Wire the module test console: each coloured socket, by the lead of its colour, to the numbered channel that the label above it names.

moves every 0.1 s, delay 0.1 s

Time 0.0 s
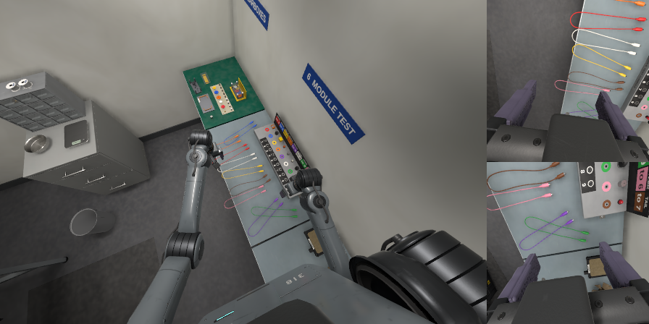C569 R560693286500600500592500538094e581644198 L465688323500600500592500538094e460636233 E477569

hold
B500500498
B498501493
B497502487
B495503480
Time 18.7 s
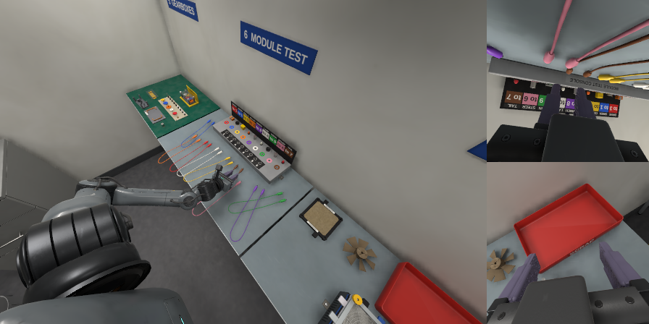C555 R630646194572567519526500403094e516656164 L492687362552550570420500560024e387621302 E550555

L503503504
L506505510
L512509518500501500500
L516512523
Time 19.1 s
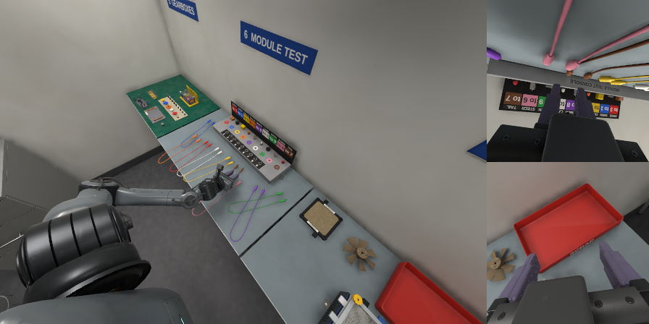C555 R630646194572567519526500403094e516656164 L494689364552550569420500560024e390623303 E550555

L515512521500501499500
L511512516
L507511510
L505509506
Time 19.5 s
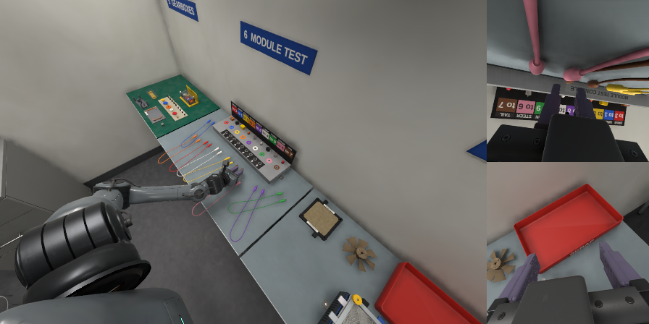C555 R630646194572567519526500403094e516656164 L500695373553549569421500561024e397628304 E550555

L503506504
L501504502
hold
L500501500
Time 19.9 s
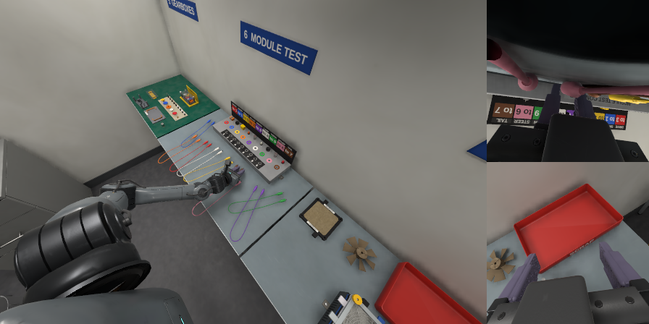C555 R630646194572567519526500403094e516656164 L501697374553549569421500561024e398630304 E550555

hold
hold
L500500500500500500475
hold
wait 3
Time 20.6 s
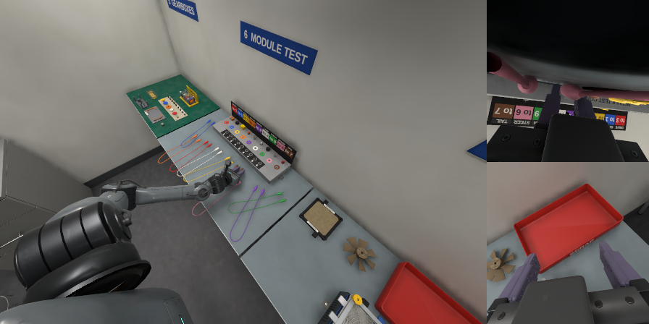C555 R630646194572567519526500403094e516656164 L501697374553549569421500561012e398630304 E550555

hold
hold
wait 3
L500492500
L500481500
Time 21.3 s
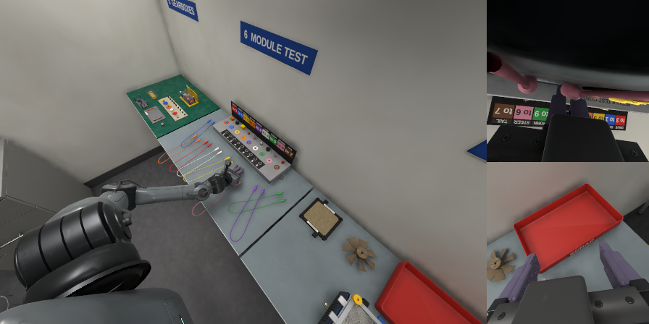C555 R630646194572567519526500403094e516656164 L501696374553549569421500561011e398629304 E550555

L499466501
L500455502497499499500
L502458503487493491500e487482508
L504469505477486482500e493494500
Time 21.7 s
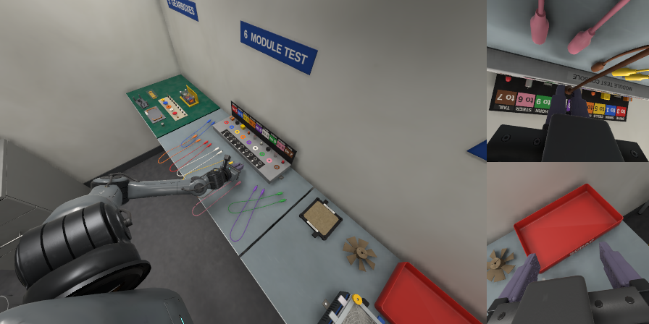C555 R630646194572567519526500403094e516656164 L501679375553552567418510557011e392621308 E550555

L505479506473482478500
L505483508471480478500
L505487510471478479500
L506489512471477480500
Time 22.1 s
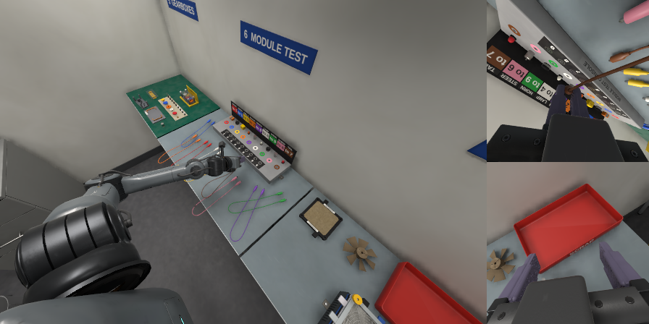C555 R630645194572567519526500403094e516656164 L503671378553562558418554518011e395625307 E550555

L507492512471477481500
L507493513471476483500
L507495513471475484500
L507498514471474485500
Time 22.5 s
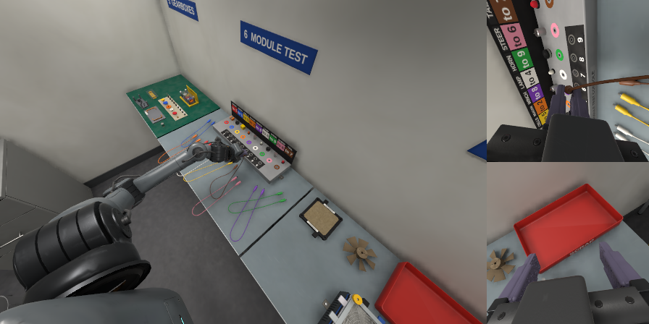C555 R630645194572567519526500403094e516656164 L506668384551571548439570463011e408633308 E550555

L507501513471473486500
L507502513472472487500
L507505513472472488500e543504510
L506508512472471489500
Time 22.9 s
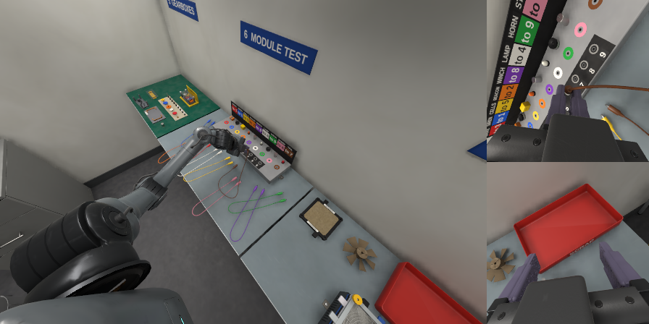C555 R630645194572567519526500403094e516656164 L509669390549579536477551417011e427636312 E550555

L506511510473470491500
L505513509474469492500
L505516508474469493500
L505519507476471495500
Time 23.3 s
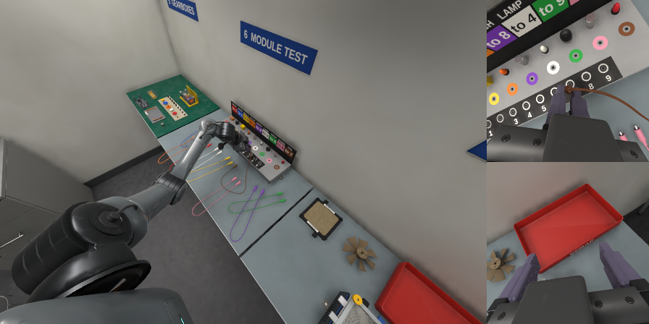C555 R630645194572567519526500403094e516656164 L512673394546585526519519404011e442634316 E550555

L504519505485482497500
L503517503495493499500
L501513501
L501508500
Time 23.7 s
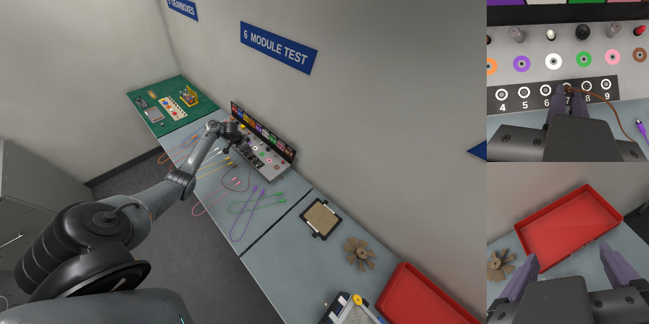C555 R630646194572567519526500403094e516656164 L514682396544588519541500409011e446633317 E550555

hold
L500501500
hold
hold
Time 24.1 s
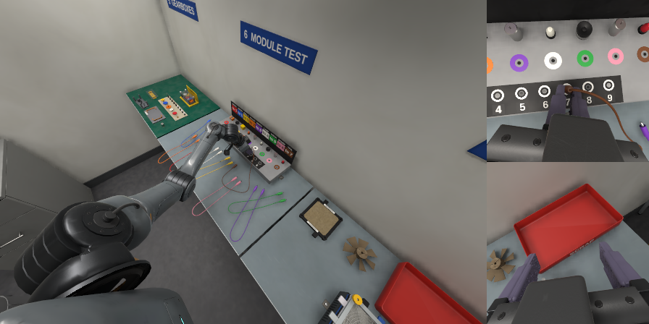C555 R630645194572567519526500403094e516656164 L514683396544588520541500409011e445633317 E550555

hold
hold
L500503501
L500505501
L500505500
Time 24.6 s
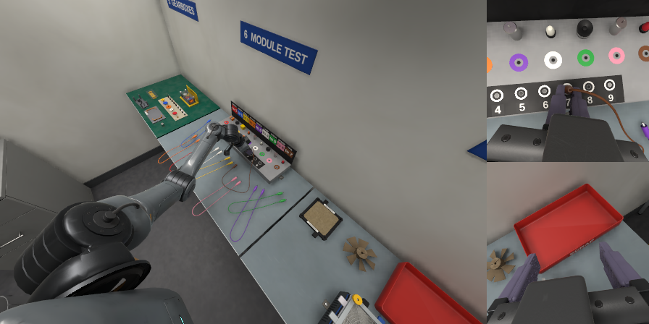C555 R630645194572567519526500403094e516656164 L514684396544588520541500409011e445633317 E550555

L500505499
L499506499
L499506499
L498507498
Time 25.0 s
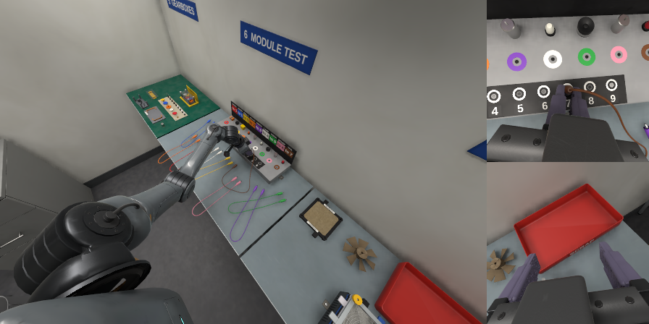C555 R630645194572567519526500403094e516656164 L514685396545587520541500409011e445634316 E550555

L498509497
L497511497
L497512496
L496514496
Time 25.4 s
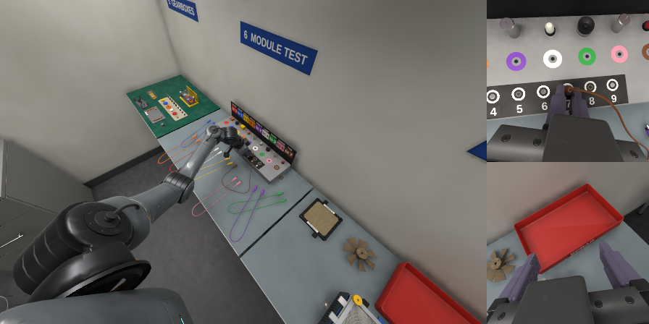C555 R630646194572567519526500403094e516656164 L513686396546586520540500409011e444635316 E550555

L496516495
L496516495
L495516494
L499501498499500501500
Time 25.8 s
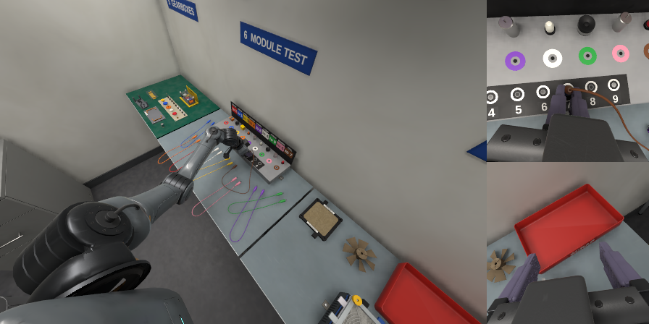C555 R630646194572567519526500403094e516656164 L513687395547586521540500408011e443635315 E550555

L498501498499500502500
L498501498499500502500
hold
hold
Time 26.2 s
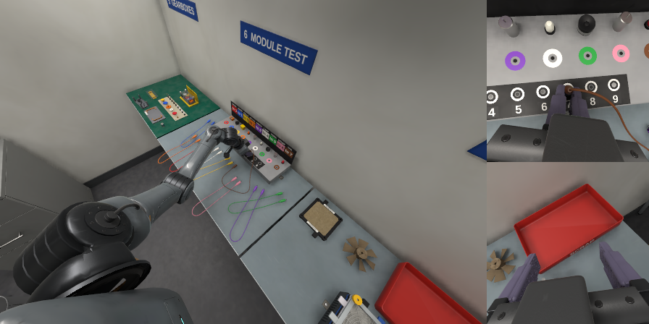C555 R630645194572567519526500403094e516656164 L514687396546587521541500409011e444635316 E550555

hold
L499500499499500502500
L500499500
hold
hold
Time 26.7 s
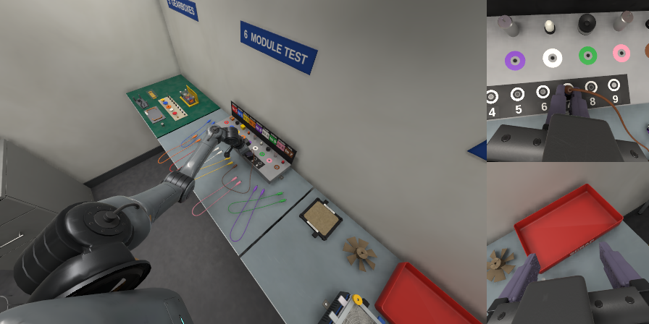C555 R630645194572567519526500403094e516656164 L514687396544587520541500409011e445634316 E550555

L500499500499500500514
hold
hold
hold
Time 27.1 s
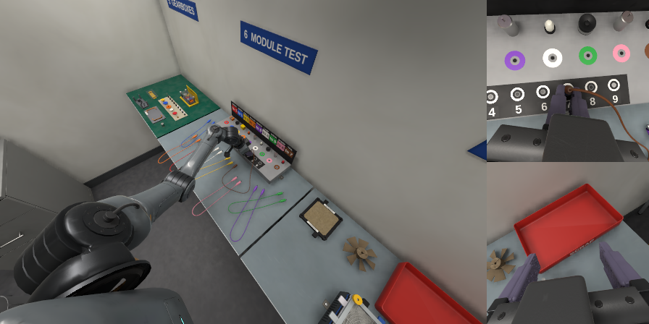C555 R630645194572567519526500403094e516656164 L514687396544588519541500409025e445633317 E550555

hold
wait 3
L498498499
L496494499
L493488498
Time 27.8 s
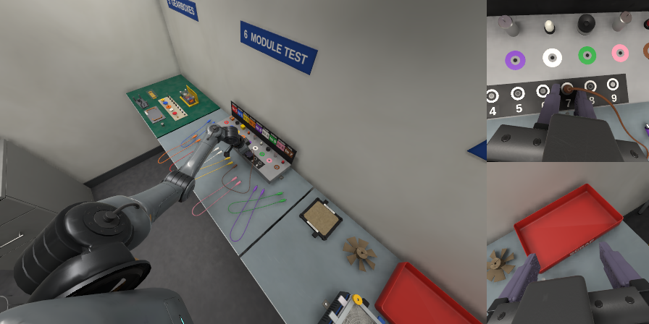C555 R630645194572567519526500403094e516656164 L513685395544588519541500409025e444634317 E550555

L491482496501501501500
L487478492507508502500
L484477489513516503500
L483481487519523504500
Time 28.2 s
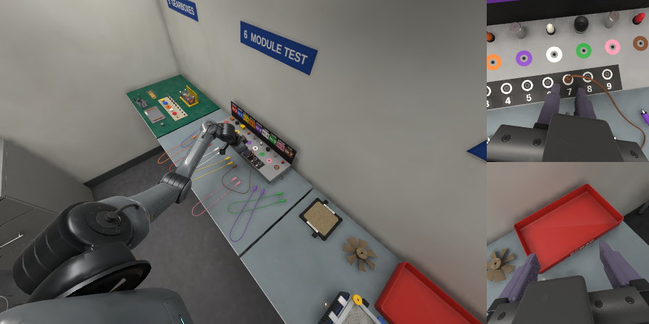C555 R630645194572567519526500403094e516656164 L507675392545586525525514404025e439635315 E550555

L485487486523528506500
L487492486525529508500e464508482
L488494486525529509500e464506481
L488497486525528510500e462502481
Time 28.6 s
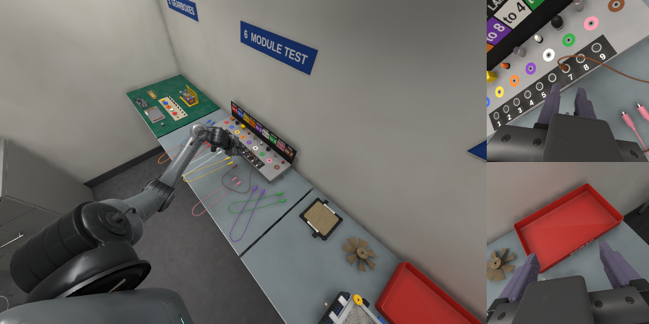C555 R630645194572567519526500403094e516656164 L501671386548580536480550416025e423638308 E550555

L488499487526528510500e459499481
L488500487526527511500e459496481
L489501487527526513500
L489501487527525514500
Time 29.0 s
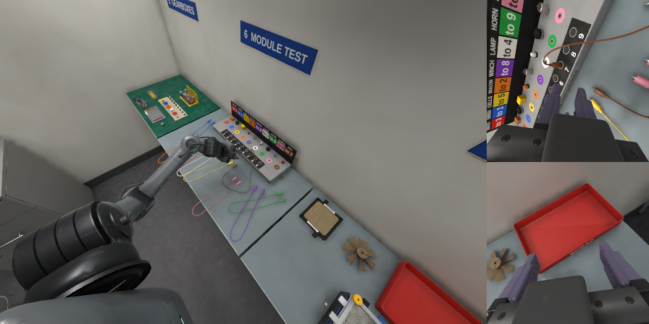C555 R630645194572567519526500403094e516656164 L496671380550573545446568450025e405636300 E550555

L489502487527525515500
L488503488527524516500
L488505488528523517500
L488506488528522518500e473484487
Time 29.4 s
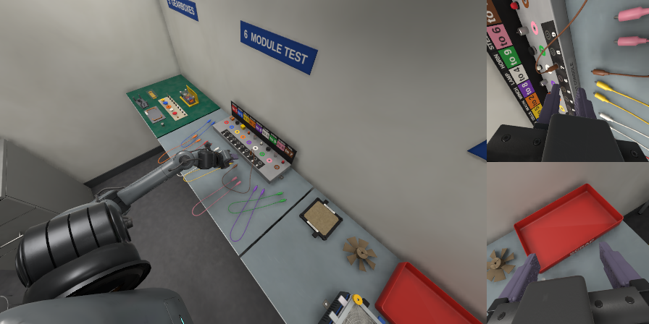C555 R630645194572567519526500403094e516656164 L490673374552564556419558510025e389629294 E550555

L488508488528521519500
L489511489528520520500
L489514490527519520500
L490518492525516520500
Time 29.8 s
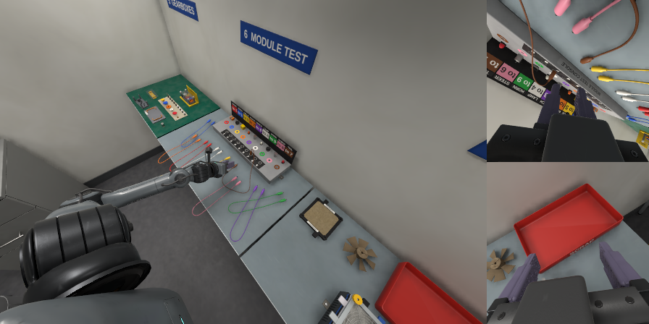C555 R630645194572567519526500403094e516656164 L485679369553555565416520551025e381622292 E550555

L492521494522513518500
L495520496514508510500
L497516498505503503500
L499509499
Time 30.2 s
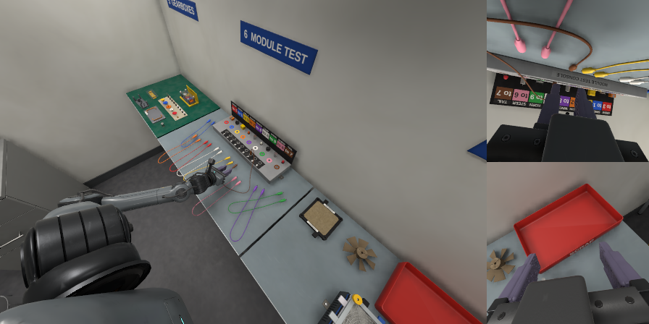C555 R630645194572567519526500403094e516656164 L483686368553550569421500561025e381623290 E550555

hold
hold
hold
L501502506500501500500
L504504512500503500500
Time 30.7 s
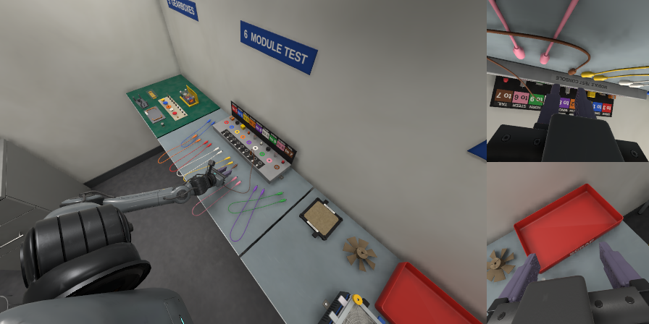C555 R630645194572567519526500403094e516656164 L484687368553550568421500561025e382624291 E550555

L509507521500506500500
L512510528500508500500
L514512525500507500500
L513513517500505500500
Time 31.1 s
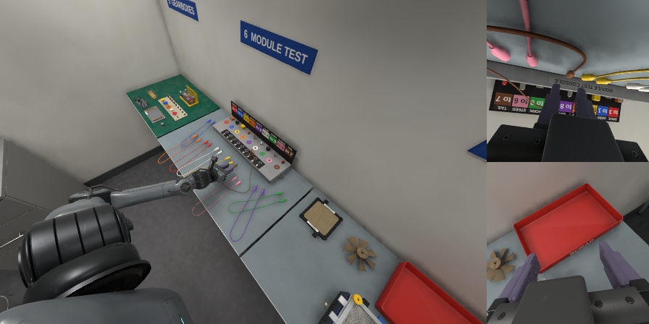C555 R630645194572567519526500403094e516656163 L489691379560550563427500569025e388625298 E550555

L510513509
L506511505
L503507503e507506499
L501504502e504504498
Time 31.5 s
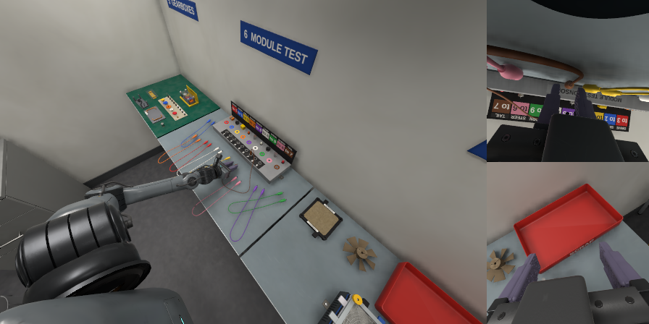C555 R630645194572567519526500403094e516655164 L492696382561550562429500570025e393628300 E550555

L501502501e502502499
Le501501500
L500500500
hold
